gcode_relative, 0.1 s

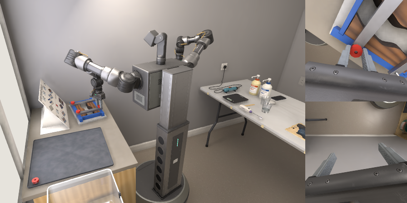R 364 -504 263, 0 0 -100, 0 100 0, 110. L 449 291 81, 0 0 -100, 96 27 0, 29. Base. Camera -939 873 869, 69 -57 -45, -62 -78 4

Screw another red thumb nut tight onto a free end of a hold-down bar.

T2 G91 G1 X-0.2 Y0.4 Z-0.9 A-0.1 B0.1 C-11.9 S23.7
